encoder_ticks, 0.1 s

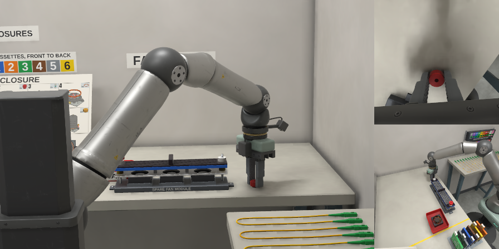R joints 58 38 16 77 -11 66 -162, 445 -447 16, 0 0 -100, -86 -51 0, 24. Torso joints 343. Camera -1164 -250 501, 98 -1 -20, -2 -100 -2
2705,2482,2229,2925,1926,2804,208,24,343

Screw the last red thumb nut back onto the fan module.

2705,2480,2229,2922,1927,2809,207,14,343
